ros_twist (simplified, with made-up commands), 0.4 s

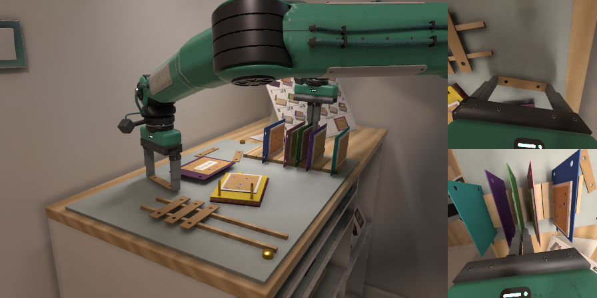R 495 1 105, 1 0 -100, 99 10 1, 4. L 690 406 26, 0 1 -100, 98 -21 0, 104. Base. Camera 94 936 335, 59 -76 -29, -79 -61 0

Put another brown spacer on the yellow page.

right_twist: {linear: {x: -0.001, y: 0.000, z: 0.190}, angular: {x: 0.00, y: 0.00, z: 0.00}}
right_gripper: {position: 0.000}
left_twist: {linear: {x: -0.117, y: -0.034, z: 0.070}, angular: {x: 0.00, y: 0.00, z: 0.39}}
left_gripper: {position: 0.098}
cmd_vel: {linear: {x: 0.000, y: 0.000}, angular: {z: 0.000}}
